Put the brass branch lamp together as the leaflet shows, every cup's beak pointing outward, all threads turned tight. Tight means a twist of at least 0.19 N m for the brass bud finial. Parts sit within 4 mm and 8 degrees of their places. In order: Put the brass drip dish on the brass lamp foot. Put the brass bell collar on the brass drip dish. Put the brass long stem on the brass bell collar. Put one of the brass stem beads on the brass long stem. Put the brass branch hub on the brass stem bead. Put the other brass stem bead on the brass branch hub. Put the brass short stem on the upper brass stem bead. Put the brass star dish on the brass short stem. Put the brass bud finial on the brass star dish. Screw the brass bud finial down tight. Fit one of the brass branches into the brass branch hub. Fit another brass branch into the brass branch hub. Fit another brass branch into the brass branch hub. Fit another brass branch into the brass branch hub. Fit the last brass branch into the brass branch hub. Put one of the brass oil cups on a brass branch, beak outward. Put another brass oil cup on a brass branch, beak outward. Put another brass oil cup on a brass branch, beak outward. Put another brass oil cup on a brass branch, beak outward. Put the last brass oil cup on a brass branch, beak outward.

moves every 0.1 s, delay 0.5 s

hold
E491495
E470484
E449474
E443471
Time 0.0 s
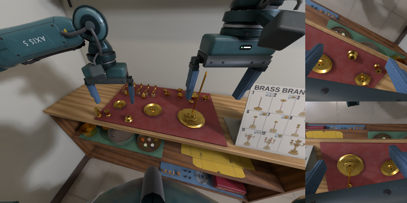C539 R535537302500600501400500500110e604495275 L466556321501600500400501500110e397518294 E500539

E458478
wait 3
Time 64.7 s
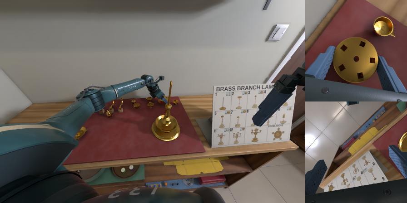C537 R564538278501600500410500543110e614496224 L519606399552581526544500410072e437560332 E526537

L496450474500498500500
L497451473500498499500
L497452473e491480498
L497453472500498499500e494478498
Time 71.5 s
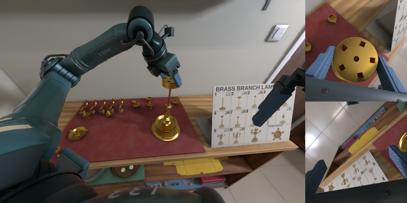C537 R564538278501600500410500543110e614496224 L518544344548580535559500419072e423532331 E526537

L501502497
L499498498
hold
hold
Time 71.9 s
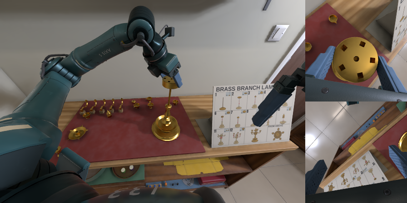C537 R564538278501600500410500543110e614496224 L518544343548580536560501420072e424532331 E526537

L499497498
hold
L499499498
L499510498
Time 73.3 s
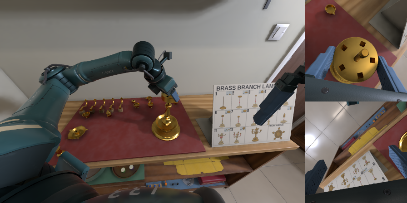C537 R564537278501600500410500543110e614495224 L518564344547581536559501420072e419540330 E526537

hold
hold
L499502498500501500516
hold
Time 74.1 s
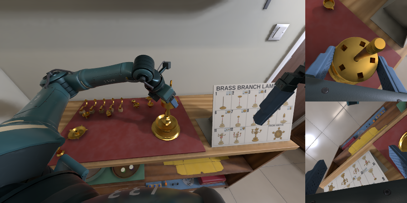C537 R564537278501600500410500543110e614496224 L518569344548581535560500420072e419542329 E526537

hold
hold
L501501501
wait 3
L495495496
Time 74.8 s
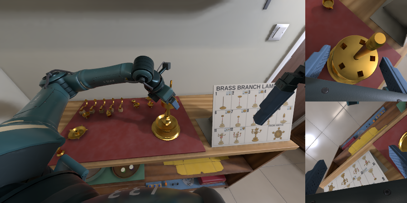C537 R564537278501600500410500543110e614496224 L518570343548581535559500419088e418542329 E526537

L490491493
L486488491
L485487489500499500500
L483486490500497500500
L480486493500494500462
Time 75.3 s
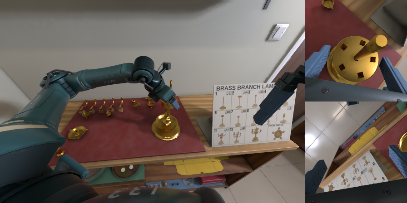C537 R564537278501600500410500543110e614496224 L518570343548581535559500419088e418542329 E526537

L475491502500492500500
L470498512501490499500
L467507523501489499500e470501480
L467514532501489499500
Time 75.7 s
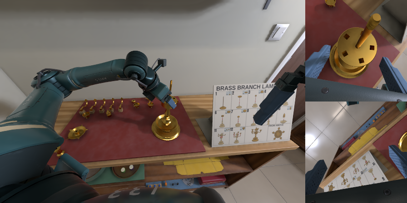C537 R564537278501600500410500543110e614496224 L513565340548580535559500420088e414540327 E526537

L469519537501490499500
L472522539501489499500
L474524540501488499500
L475526539502486499500
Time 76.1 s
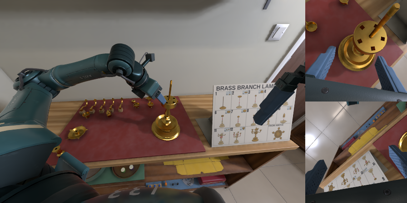C537 R564537278501600500410500543110e614496224 L502561341544580541568500427066e405539322 E526537

L476526539502484499500
L477526539502483499500
L480526537503483499500
L481526535503482499500
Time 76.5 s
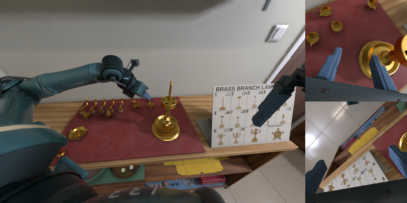C537 R564538278501600500410500543110e614496224 L488570356538578549580500439050e395542314 E526537

L483525533503482499500
L484525533503482500500
L483525533503482500500e515508512
L483525531503482500500
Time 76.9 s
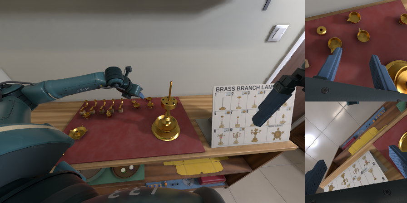C537 R564538278501600501410500543110e614496224 L477582374526577558591500460050e393545312 E526537

L486520526502486500500
L490515519501490500500
L495507511501494500500
L499502503501498500500
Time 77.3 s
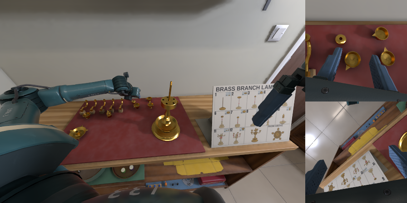C537 R564538278501600501410500543110e614496224 L468595391507574567599500489050e399551317 E526537

hold
hold
L501510503
L502519507
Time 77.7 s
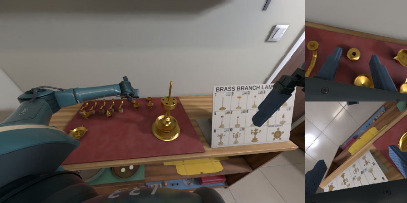C537 R564538278501600500410500543110e614496224 L462603401494572569600500508050e404554320 E526537

L501522508
L501520507
L500517505
L500513504
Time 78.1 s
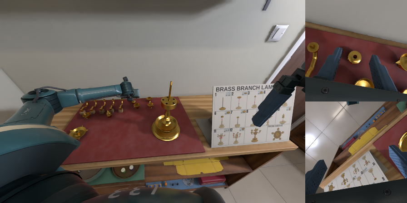C537 R564538278501600500410500543110e614496224 L462604401494572569600500509050e404554320 E526537

L500507503
L500502501
hold
hold
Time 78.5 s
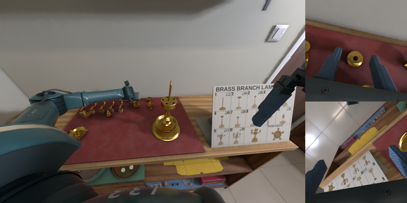C537 R564538278501600500410500543110e614496224 L462612404493572569600500509050e407557321 E526537

hold
L500500500500500500460
L500500500500500500460
L500500500500500500460
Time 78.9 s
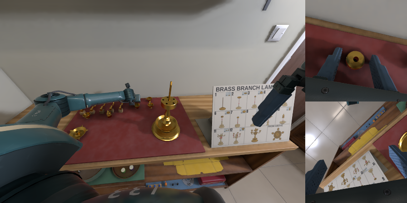C537 R564538278501600500410500543110e614496224 L462616405494572569600500509050e408559321 E526537

L500500500500500500466
hold
hold
hold
hold
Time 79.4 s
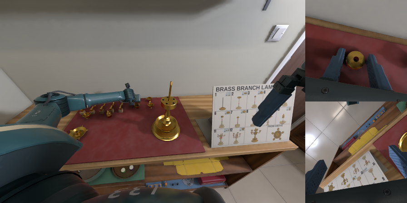C537 R564538278501600500410500543110e614496224 L462616405494572569600500509031e408559321 E526537

L500491500
L501482499500502500500
L503478498500507500500
L505479495500512500500
L510475490500516500500
L514469484499519500500
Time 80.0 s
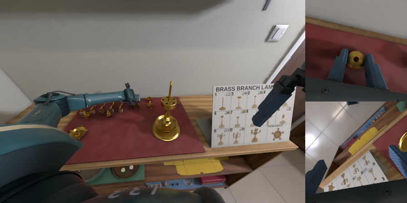C537 R564538278501600500410500543110e614496224 L462616405494572569600500509030e408559321 E526537

L518465478499519500500e486482492
L520462473499518500500
L522462469499518500500
L523462468499518500500
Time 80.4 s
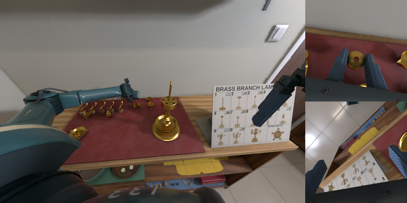C537 R564538278501600500410500543110e614496224 L464606404503572570600500496030e404555320 E526537

L524462467499517500500
L525463466499516500500
L525463465500517500500
L524463465500518500500
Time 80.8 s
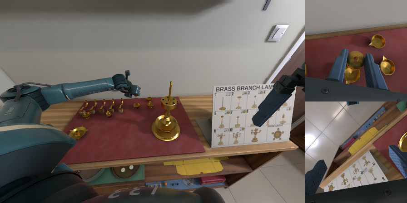C537 R564538278501600500410500543110e614496224 L472590393522572565595500468030e398548316 E526537

L523465466500518500500
L523467468500518500500
L522469470500519500500
L520471471500519500500
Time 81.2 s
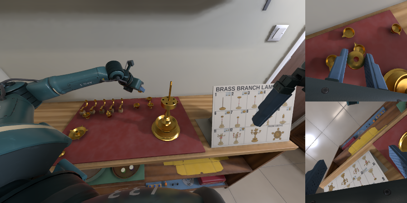C537 R564538278501600500410500543110e614496224 L485571376540573556581500441030e395543314 E526537

L519472472500519499500e508491506
L518473473500519499500e509492507
L518473473500519499500e510492508
L517474474500518500500
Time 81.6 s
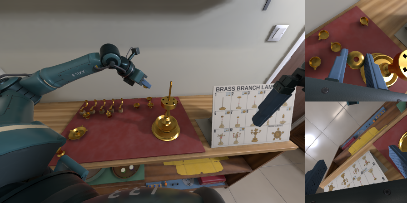C537 R564538278501600500410500543110e614496224 L493558364552573545565501424030e396541315 E526537

L514478478500515500500
L511484483499511500500
L506491491
L502497498500501500500
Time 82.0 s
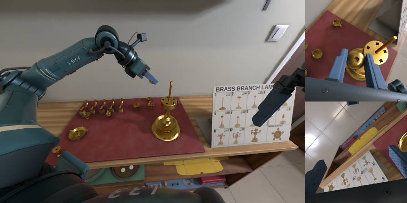C537 R564538278501600500410500543110e614496224 L502545351564572528539501408030e399537318 E526537

L500499500
hold
hold
hold
